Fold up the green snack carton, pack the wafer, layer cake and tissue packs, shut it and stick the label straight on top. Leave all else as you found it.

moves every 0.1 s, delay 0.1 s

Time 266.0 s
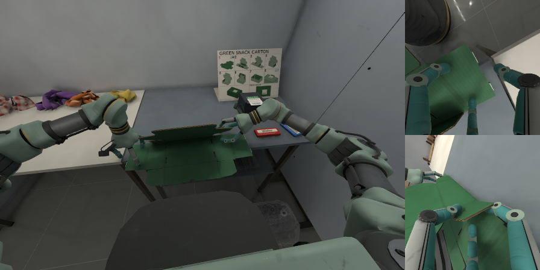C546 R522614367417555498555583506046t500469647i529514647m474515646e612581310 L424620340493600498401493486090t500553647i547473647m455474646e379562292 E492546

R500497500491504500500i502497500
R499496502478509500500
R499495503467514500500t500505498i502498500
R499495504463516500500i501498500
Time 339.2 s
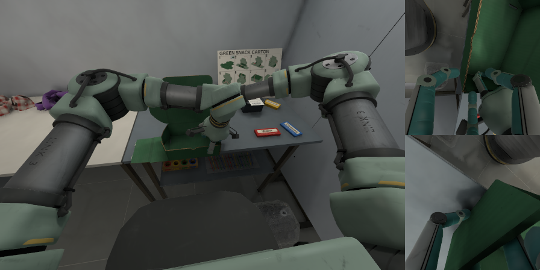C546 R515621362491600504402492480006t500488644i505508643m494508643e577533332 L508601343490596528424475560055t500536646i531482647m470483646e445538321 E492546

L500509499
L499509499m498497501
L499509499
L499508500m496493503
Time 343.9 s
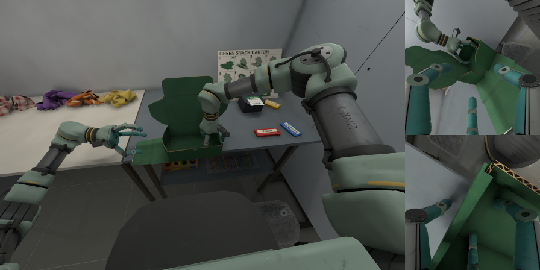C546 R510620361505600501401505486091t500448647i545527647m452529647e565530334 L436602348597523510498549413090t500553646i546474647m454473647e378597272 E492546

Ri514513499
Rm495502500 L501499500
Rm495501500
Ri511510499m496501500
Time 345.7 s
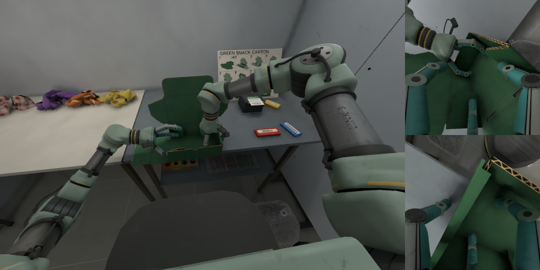C546 R510620361504600501401504486092t500448647i548528646m452527646e565530334 L473609354596523516502549413107t500563647i552470647m446470647e395610280 E492546

Ri502504501
Ri501504501m506497501 L501499500t500491500i496502500m503501500
L499501500t500485500i490506500m511505500
Ri500504502m507496501 L497502500i490506500m511506500
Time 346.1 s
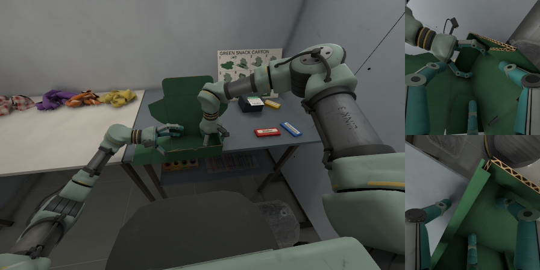C546 R510620361504600501401505486092t500448647i548527646m452527646e565530334 L474609354596523516503549413099t500556647i548472647m448471646e396610280 E492546

Ri499503502m508496501 L497502499i491505500m511506500
L495501499t500498500i496502500m505502500
Ri498503502m509496501 L486501497t500498500i497501500m505502500
L473501495t500503500i497502500m505502500
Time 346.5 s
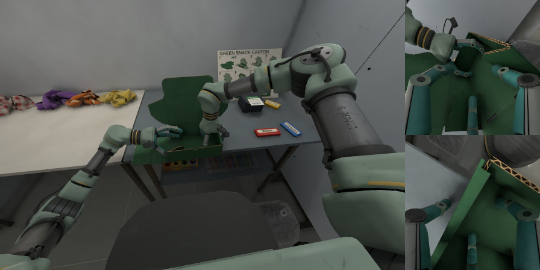C546 R510620361504600501401504486092t500448647i548527647m452527647e565530334 L472609354596523516503549413080t500549647i541476647m458476646e395610279 E492546

Ri497502501m510496500 L458501493t500490498i482511496m520511496
L451501492t500478496i470518490m530517491
Ri496502501m511496500 L453500492t500478496i476514492m524514492
L462500493t500506501i514492503m486492503
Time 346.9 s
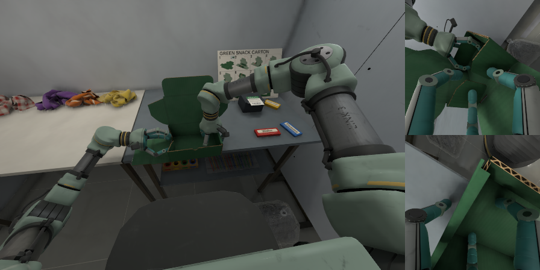C546 R510620361504600501401504486091t500448647i548527646m453526646e565530334 L458610352596523516503549413028t500530643i516491640m484491640e388607274 E492546

Ri495502501m511496500 L476500496t500516503i524486507m476486507
hold
Ri494502501
Rm509497501
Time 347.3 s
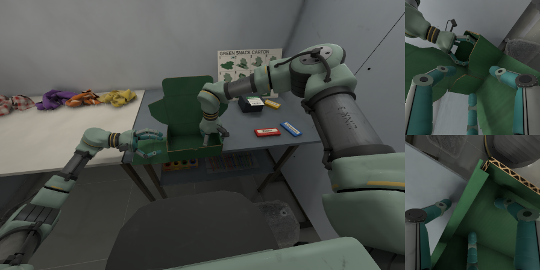C546 R510620361505600501401505486089t500448647i547527646m456525646e565530334 L452610351596523516503549413074t500546646i539478647m461478647e385606273 E492546

Ri494501502
R501499500500500500500i493501502
Rm508498501
R501500500i493501501
Ri494500500m503499500
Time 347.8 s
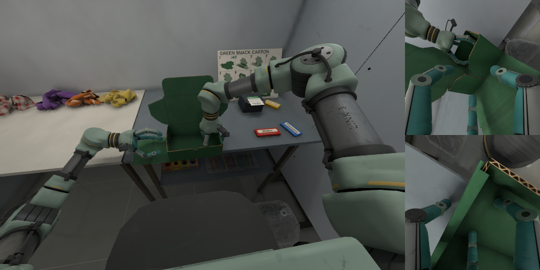C546 R510620360504600500401504486084t500448647i545528648m461524647e565530334 L452610351596523516503549413076t500546646i540477647m460477647e385606272 E492546

Rm501500500
R502503498i497499500m499500500 L502498498
R503508498501500497500m498501500 L504496498
R503512498501500496500i499498499m497502500 L513496500
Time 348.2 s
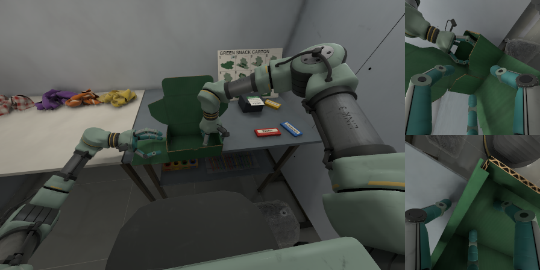C546 R509620360504600500401504486082t500448647i542528647m461524647e565530334 L452610350596523516503549413076t500546646i540477647m460477647e385606272 E492546

R504512498i500498500m496502500 L531497503
R504512499501500497500i501498500m495503500 L546499507
Ri502498501m494503501 L554500509
Ri503497501m494504501 L551499509500499500500t500507500i506496500m494497500
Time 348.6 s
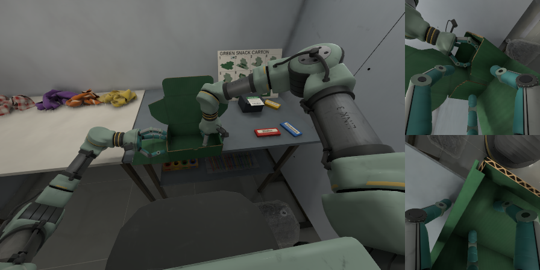C546 R510620361506600501401506486083t500448647i541528646m460523646e564530335 L461610352596523515502549413076t500546646i540477647m460477647e390608276 E492546

R504511499m492504501 L540497506t500517500i513492500m485491500
Ri504496502m491504501 L528495504t500519500m483490499
Rm490505501 L515495502t500516499m486491498
Ri505496502m489505501 Lt500509499m491494498
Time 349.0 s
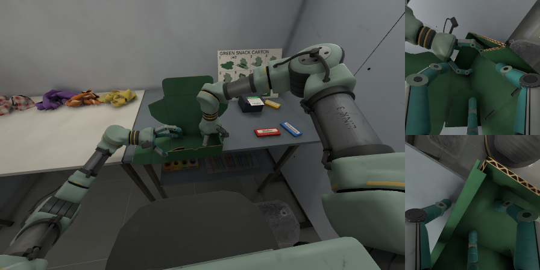C546 R509620361505600501401505486083t500448647i542528645m460524646e564530335 L473609354596523516503549413106t500562647i551471647m447470647e395610279 E492546

Ri506495502m488506501
Rm487506501 L501500500t500488501i494503500m506503501
Ri507495502m486507501 L499502500t500483501i490506500m512506501
Ri508495502m486507501 L497503499t500486500i490506500m512506501
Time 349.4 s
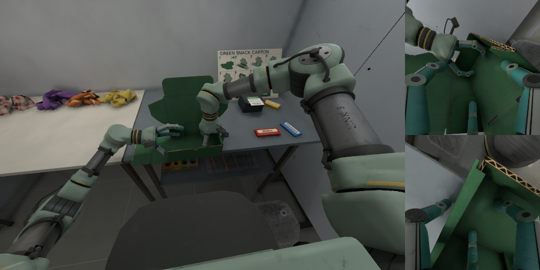C546 R509620361505600501401505486084t500448647i542527646m459524646e564530335 L474609354596523516503549413104t500560647i549471647m445469646e395610280 E492546

Rm486507501 Li496503500m511506500
Ri509494502 L494501499i496503500m504502500
Ri509494502m487506500 L484500497t500498500m505502500
Ri510494502 L470501495t500501500i493504499m507503499
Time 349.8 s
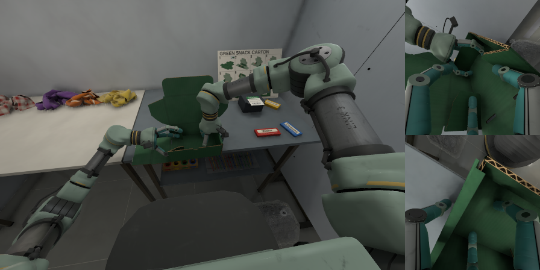C546 R509620361505600501401505486087t500448647i542527646m455526647e564530335 L472610354596523516503549413082t500550646i542476647m457476647e394610279 E492546

Ri510494502 L457501493t500487498i478512495m523513495
Ri510494502m494503500 L451501492t500475494i467519488m534519488
Ri511494501m497502500 L455500492t500477495i477513492m524514492
Rm498501500 L465500494t500510502i518490504m483490504
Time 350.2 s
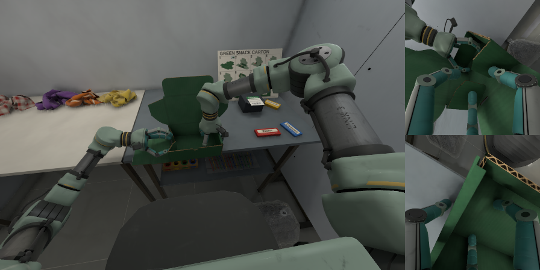C546 R509620361505600501401505487092t500448647i543526647m448529647e565530334 L460610352596523517504549413030t500531643i517490640m483490640e387607274 E492546

Rm500501500 L479500496
Ri511494501m501500501
Rm502499501 Lt500505501
Ri511494501m503499501
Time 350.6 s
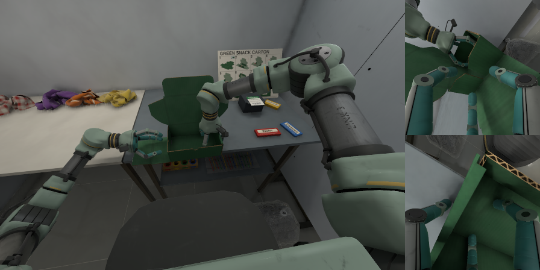C546 R509620361505600501401505487092t500448647i544526646m449529647e565530334 L452610350596522516503549413073t500546646i538478646m462478646e385605272 E492546

Rm504498501
R501499499500500500500i511495501m505498500
Rm506497500
Rm507497500
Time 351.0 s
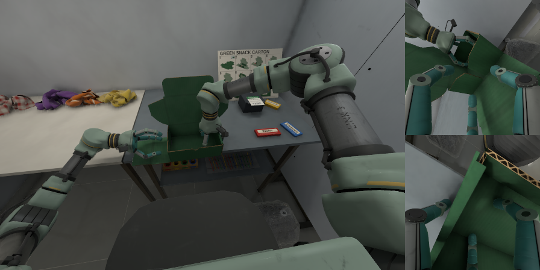C546 R509620361504600500401504487092t500448647i550522647m452528647e565530334 L452610350596523516503549413076t500546647i540477646m461477646e385605271 E492546

Ri506497500
Rm501499500
R503503498501499498500i501499500
R505508497501499497500i499500500m499500500
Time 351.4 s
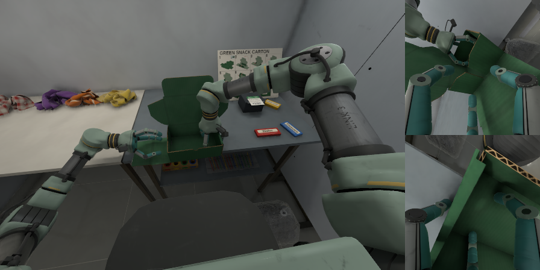C546 R509620360505600501401505487091t500448647i555520647m456526647e565530334 L452610350596523516503549413076t500546647i540477646m461477646e384605271 E492546

R506511497501498497500i497501500
R506511497501499497500i495501500
Ri494501500 L501499500
Ri494501500
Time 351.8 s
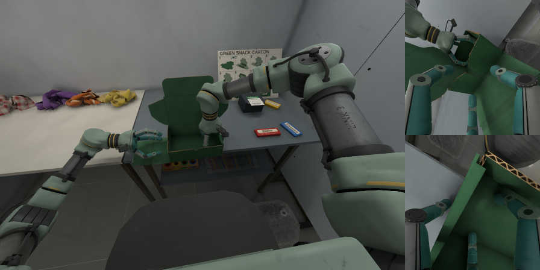C546 R510620361506600501401506486093t500448647i553522646m453527646e564530335 L452610350596523516503549413076t500546647i540477646m461477646e384605272 E492546

Ri493501501
Ri492501501m502499501
Ri490501502m503498501
Ri489501502 L494498496506501504500t500498500i497501500m502501500
R503510499i488501502 L480497488517502512500t500492499i490505499m509505499
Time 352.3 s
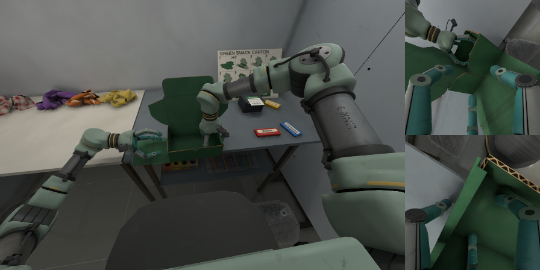C546 R510620361506600501401506485093t500448647i552523645m453527646e565530335 L452610351596523516503549413076t500546647i540477646m461477646e384605272 E492546

Ri487501502m504497501 L464495479530503520500t500497499i497502500m503502500
Ri486502502m505497502 L452494472540504527500t500491498i489506498m511506498
Ri485502502 L446492467544505531500t500502501i503498501m497498501
Ri484502501m506497501 L445490464544505534500t500503501
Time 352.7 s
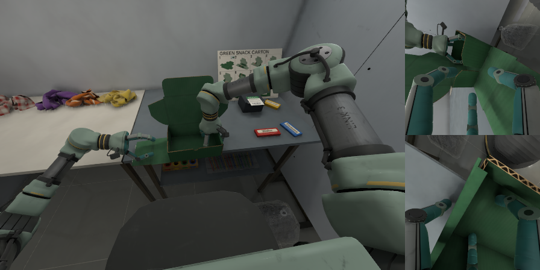C546 R510620360505600501401506485093t500448647i551523646m452527646e565530335 L441610345591536523489572432058t500538645i531482645m469482645e373598261 E492546

Ri483503501m507497501 L449493462539505533500
Ri483503501 L457500461531503531500
Ri483504501m508497501 L474514467521502524500
Ri483504500m509497501 L496529479512501515500
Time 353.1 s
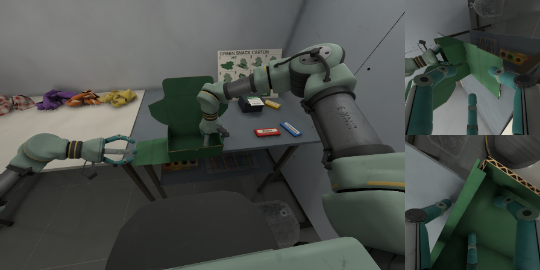C546 R510620361505600501401506485091t500448647i548524647m452527647e565530335 L425609334576553538458584466069t500543647i537479647m463479647e362587242 E492546

Ri483504500m509496501 L517533493
Ri484504500m510496501 L532525505
Rm510496500 L534498510500503500500
Ri490502500 L529462511500507499500
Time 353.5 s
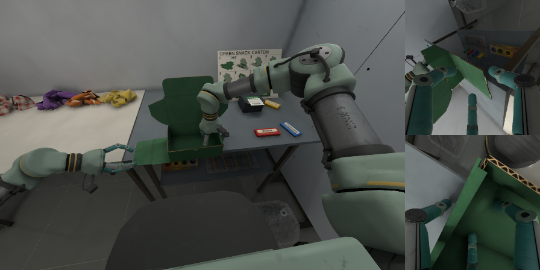C546 R510620361505600502401505485087t500448647i541527646m453527647e565530335 L429618331571557541450582472069t500543647i537478647m463478647e364591242 E492546

Ri491501500m510496500 L522437513502512496500
Ri492501501 L521428517503515492500
Ri493501501 L525430523506516486500e517504551
Ri494501501 L533435530508516478500
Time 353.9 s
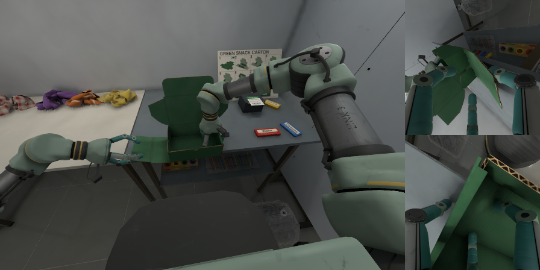C546 R510620361505600501401505485086t500448647i540527646m455526646e565530335 L436601335578553533451585479070t500544647i537478647m463478647e366589255 E492546

Ri495501501 L539443534509516471500
Ri496500502 L543455535509516467500t500498500
Ri497500502 L544468532508514468500
Ri498500502 L544481527507509473500
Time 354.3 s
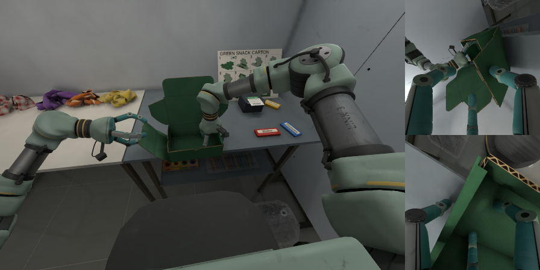C546 R510620361505600501401506485085t500448647i541527646m457526646e565530335 L448584345594525522476597494070t500544647i537478647m463478647e378597271 E492546

Ri499500502 L536497518505504480500
Rm505497501 L522517510503501488500
Ri500500502m504497501 L510532504
Ri500499502m503497501 L503538501
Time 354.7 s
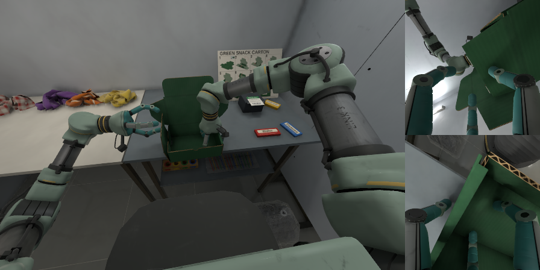C546 R509620361505600501401505486084t500448647i541527647m458525647e564530334 L458583350599504517496600500069t500542647i537478647m463478647e387606276 E492546

Ri501499502m502498501 L503538500499500502500
Ri502499502 L504534500499500505500
Ri503500501m501499500 L504526501499500507500
Ri504500501m500499500 Lt500501500
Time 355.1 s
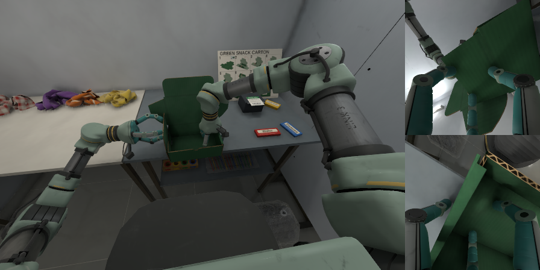C546 R509620361505600501401505486084t500448647i541526647m458525647e565530334 L458594351598505517495600500068t500540646i537478647m463478647e389608274 E492546

Ri505499501 L502508500
Rm499499501 Lt500502500
Ri506499502m498499501
hold
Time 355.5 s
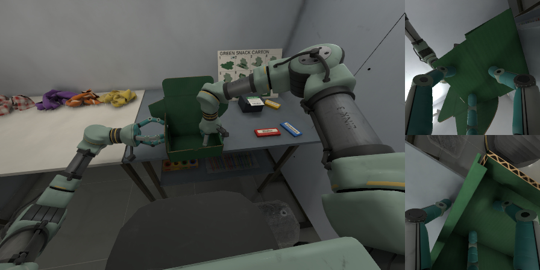C546 R509620361505600501401505486084t500448647i542526646m458525646e565530334 L459597351598509517491600499070t500543647i537478647m463478647e388608274 E492546

Ri507499502m497500501
Ri508499502m496500501 L504499500499498506500i501501500
Ri509499502 L509499499498494516500e490489501
Rm495500501 L513499499497492527500e484476508
Ri510499501m494501501 L516499499496494534500
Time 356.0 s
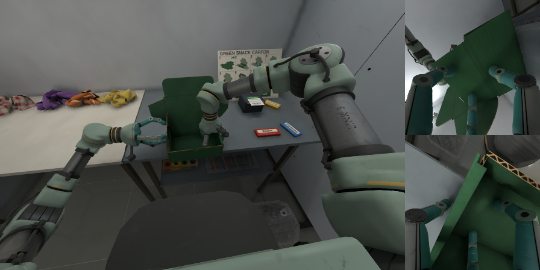C546 R509620361505600501401505486084t500448647i542526646m458525647e565530334 L460598351596521520479598497070t500543647i537478647m463478647e386605274 E492546

Ri511499501 L517499501495496537500
Ri512499501m493501501 L517501502494498538500i501501500
Rm492502501 L516503503494499539500t500498500i498502500m503502500
Ri513499501 L514505502494499539500t500493499i492505499m508505499
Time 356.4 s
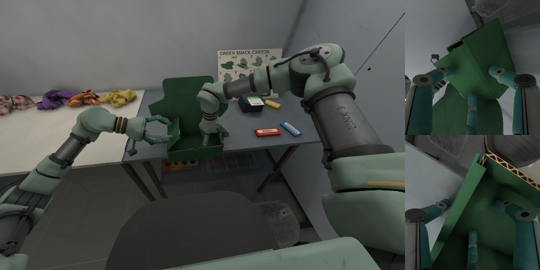C546 R510620361505600501401505486084t500448647i542526646m458525647e565530334 L465599351580557521444582490069t500543647i536478646m463479647e383591284 E492546

Rm491502500 L512506502494500539500t500489498i487509497m514508497
Ri514499501m490502500 L511507502494499538500t500483495i479513493m520512493
Ri515499501 L509509502494499536500t500490498i488509497m511506497
Rm492502500 L508510502495499535500t500495500i497503501m501501501
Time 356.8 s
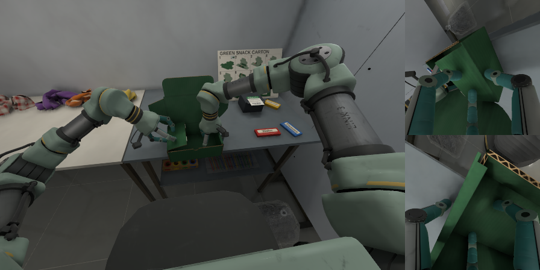C546 R509620361505600501401505486087t500448647i543526646m454525646e565530334 L467602351551585516416553485036t500532644i520487642m481489642e388574297 E492546

Ri515499501m493502501 L507511502495500533500t500498501i504500503m495497503
L506514501495500532500m496498502
Ri516499501m495502501 L505517501495500529500t500496500i500501501m501501500
L503519500496500526500i500501501m502501500
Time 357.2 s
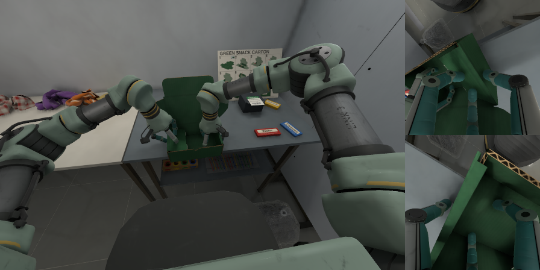C546 R509620361505600501401505486088t500448647i543526646m453526647e564530334 L467606352519597511404521483038t500530645i521486644m477487645e398562308 E492546

Ri516499501m496502501 L502522500496500520500t500495499i498503500m504502499
Rm496502500 L501525499497501515500t500495499i497504500m504502499
Ri516499500m497502500 L500525499498501509500t500495499
Rm497501500 L500525498t500497500i500503501m501502501
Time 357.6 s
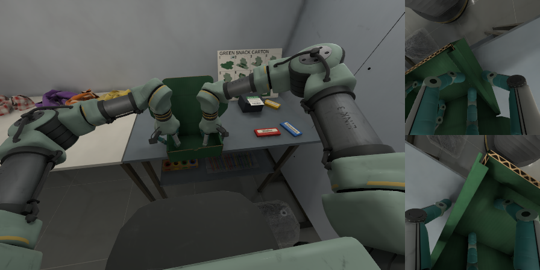C546 R509620361505600501401505486090t500448647i546526647m453527647e564530334 L467613352500600508402502483031t500526645i518487644m481488644e406558313 E492546

L500520498i502501501m499500501
Ri513500500 L501514498i503501501m498500501
Ri512500501m497501501 L500508498499500500500t500499500i504501501m497501501
Ri511500501m498500501 Lt500500501m497501501
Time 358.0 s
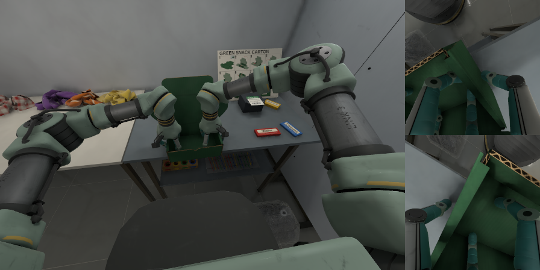C546 R509620361505600501401505486091t500448647i548526646m453527647e564530334 L466617352498600508401500483033t500527646i518485644m481486645e406560313 E492546

Ri510500501
Ri509500501m499500500 Li504502501m497501501
L500503499
Ri508500501 L499504500t500493497i495507498m506506497
Ri507500501m500499500 L497506501498500499500t500483493i482514491m519514490
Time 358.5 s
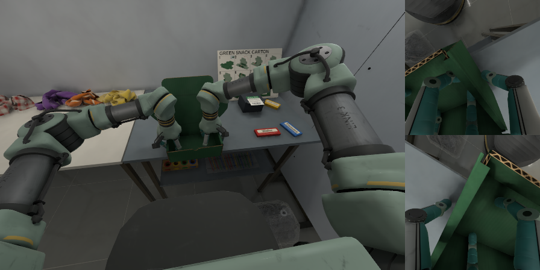C546 R509620361505600501401505486091t500448647i548526647m453527646e564530334 L466617352498600508402500482036t500527646i520484645m479485646e406561313 E492546

Rm500499501 L494507502t500483492i481515490m520514489
Ri506500501 L492506501t500482493i483515490m518514490
Ri506500501m501499501 L491506500t500482493i487515491m514514491
Ri505500501m502498501 L492506500t500483493i489514492m511513492
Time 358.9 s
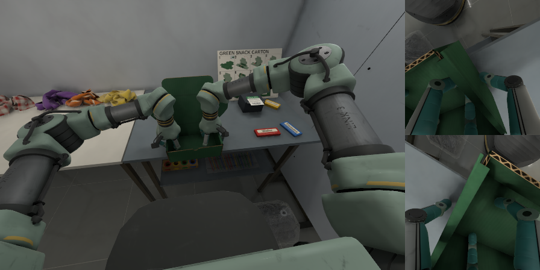C546 R509620361505600501401505486091t500448647i548526647m453527647e564530334 L465618352499600507402500482014t500519644i507489641m493489641e405561312 E492546

L494506500t500484493i488513492m511513492
Ri505500501 L496506500t500485493i487513491m512513491
Ri504500501m503498500 L498504500499501499500t500487494i487511491m513511491
Rm504498500 Lt500486494i486512490
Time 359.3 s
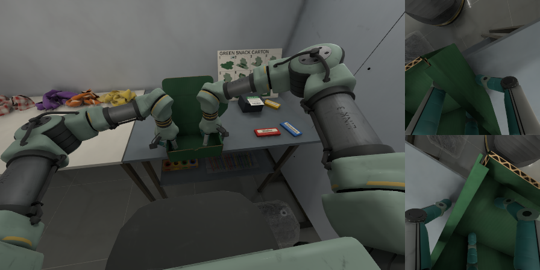C546 R509620361505600501401505486091t500448647i548526646m453527647e564530335 L463619352498600507402500482005t500513642i506493640m494493640e404562312 E492546

Ri503500501 Lt500485493i485512489m515512489
Ri503500502 Lt500484492i483513488m516513488
Ri502500502m505498501 Lt500483491i482514486m517514487
Lt500482490i481515485m518514485
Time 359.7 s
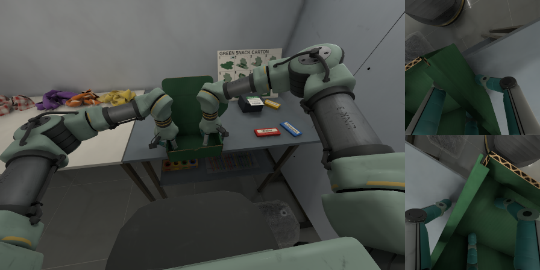C546 R509620361505600501401505486091t500448647i547526647m453527647e564530335 L463619352499600506402500483004t500513643i505493641m495493641e404561312 E492546

Ri501500502m506498501 Lt500481489i480515483m519515484
Rm507497500 Lt500480488i479516482m520516483
Lt500479488m521516482
Ri500500501 L499504500t500489495i488509492m511509492
Rm506498500 L499501500t500501500i499500500m500501500
Ri500500501 L499499500t500502500i501500500m499500500
L500497500t500503500i502499500m498499500
